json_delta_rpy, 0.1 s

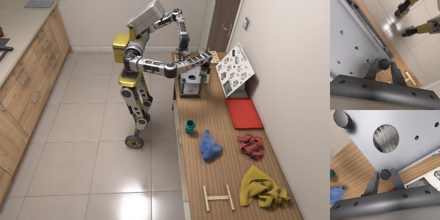R 567 -118 191, 0 0 -100, 18 98 0, 34. L 391 85 190, 0 0 -100, -78 63 0, 34. Base. Camera 437 -1365 1238, -8 65 -76, 99 15 3

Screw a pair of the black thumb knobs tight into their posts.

{}
